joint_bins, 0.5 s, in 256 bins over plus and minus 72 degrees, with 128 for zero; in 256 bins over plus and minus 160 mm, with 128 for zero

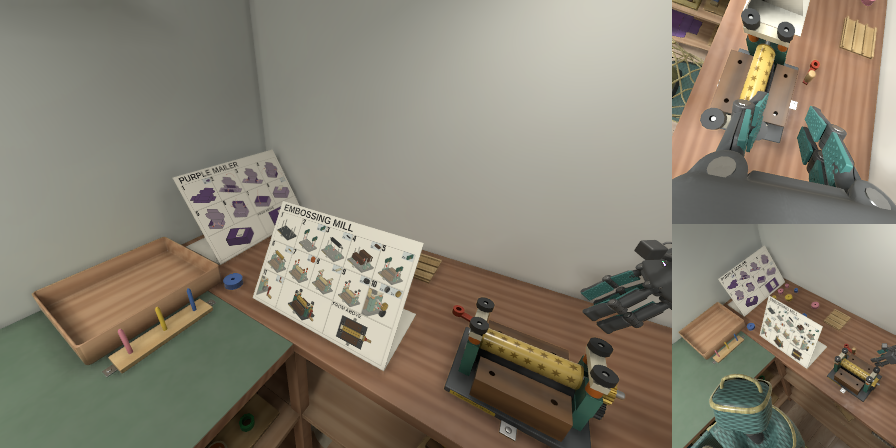R joints 93 53 101 104 114 77 -37, 730 -144 216, 1 53 -85, 100 -1 0, 51. Torso joints 601. Base. Camera 127 49 605, 74 48 -47, 55 -84 0

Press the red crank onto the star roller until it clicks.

137 92 116 95 131 157 143 117 127 128 128 128
